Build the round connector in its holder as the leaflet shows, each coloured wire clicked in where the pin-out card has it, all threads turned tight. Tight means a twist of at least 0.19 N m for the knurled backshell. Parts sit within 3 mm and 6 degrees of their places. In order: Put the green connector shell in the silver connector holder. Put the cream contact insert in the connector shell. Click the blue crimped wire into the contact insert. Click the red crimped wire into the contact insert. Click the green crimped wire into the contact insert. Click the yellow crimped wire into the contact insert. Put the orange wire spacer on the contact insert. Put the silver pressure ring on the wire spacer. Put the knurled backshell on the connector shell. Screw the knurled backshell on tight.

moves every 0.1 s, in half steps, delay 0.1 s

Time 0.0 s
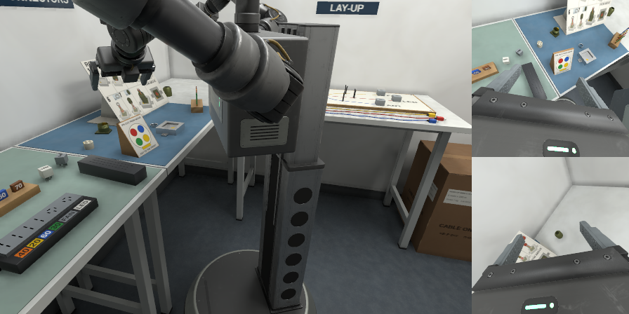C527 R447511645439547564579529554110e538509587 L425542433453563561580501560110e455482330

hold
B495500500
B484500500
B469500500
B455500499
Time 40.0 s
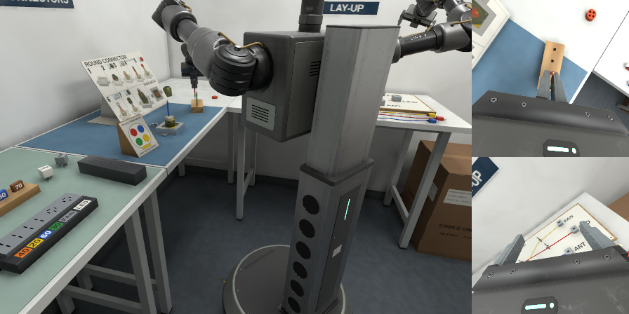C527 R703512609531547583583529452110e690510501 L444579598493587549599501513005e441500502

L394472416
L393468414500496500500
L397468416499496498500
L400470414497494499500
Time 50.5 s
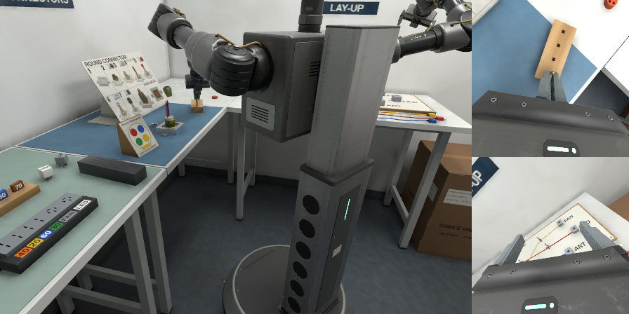C527 R703511609531547583583529452110e690510501 L451593594487587548596500527005e442508506

L500442496500498500500
L503434485500494500500
L509450444497484499500
L516472403497472499500e480450461
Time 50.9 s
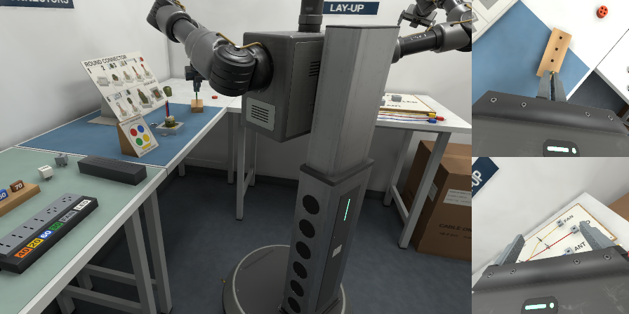C527 R703511609531547583583529452110e690509501 L452581589484587547595500532005e442500503

L519486376496464498500e478452457
L520488366496462498500e484454461
L521490364496462498500e492458466
L517492365495460499500e499458470
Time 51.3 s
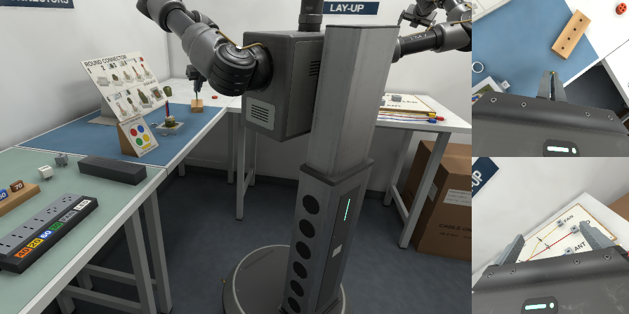C527 R702511609531547583583529452110e690509501 L456579563475588541584499554005e438491494

L502490367495458499500e500456468
L480490369497458499500e507442459
L448490378498458501500e494446446
L423492390498458501500e475466436
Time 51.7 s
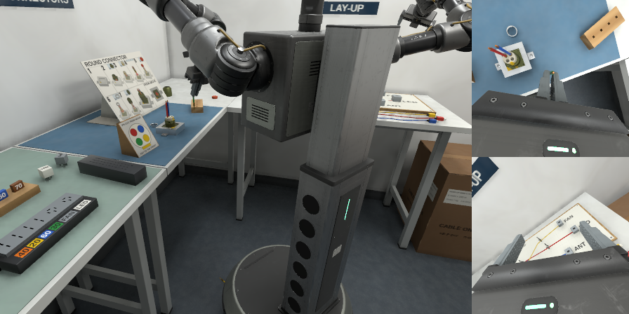C527 R703511609531547583583529452110e690509501 L452576538465588531565499576005e438481486

L412496415500462500500e459490436
L414502439501470502500
L435510471501482502500
L460514495
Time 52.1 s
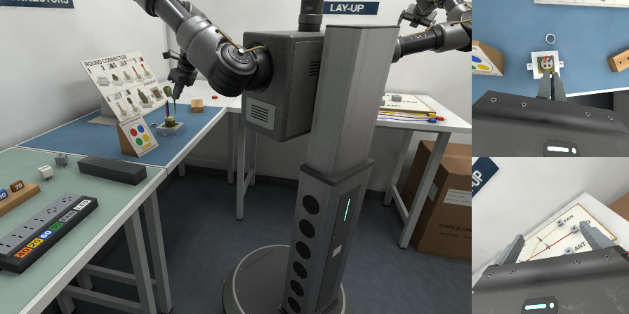C527 R702511609531547583583529452110e690509501 L436577525459588524548499588005e430481475

L481510507
L491506505
L497502502
hold
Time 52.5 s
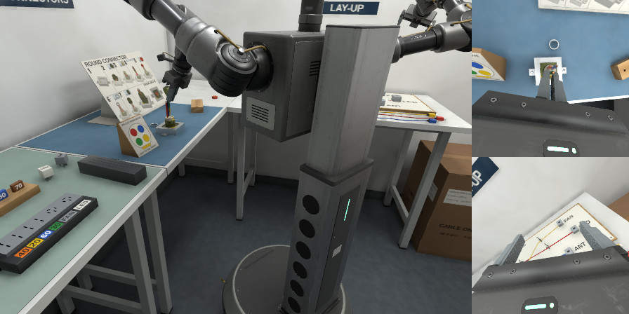C527 R703511609531547583583529452110e690509501 L434578526458588523548499588005e428483474

hold
hold
L501500502
hold
hold
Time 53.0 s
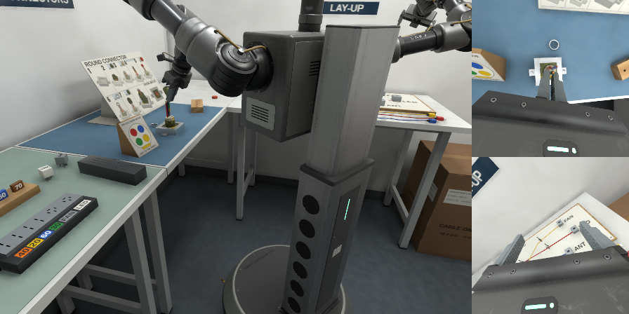C527 R703511609531547583583529452110e690509501 L433578526458588523548499588005e428483474

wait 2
L500502500
L500508500
L500512500
L500512500
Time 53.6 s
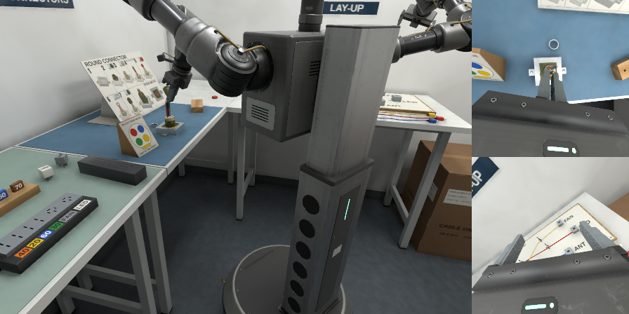C527 R703511609531547583583529452110e690509501 L434579526458588523548499588005e428484475

L502512499
L501512497
L500512500
L500510500
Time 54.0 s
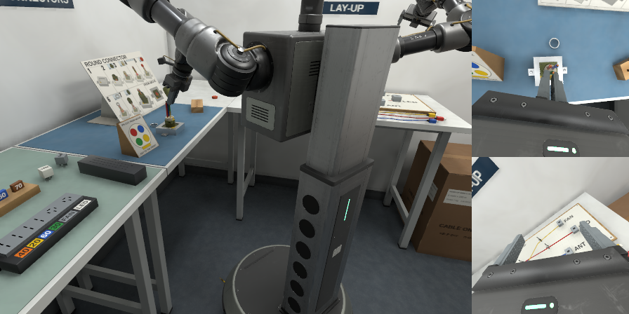C527 R703511609531547583583529452110e690509501 L434581526458588523548499588005e427485476

L500512500
L500512500
L500512500
L500512500
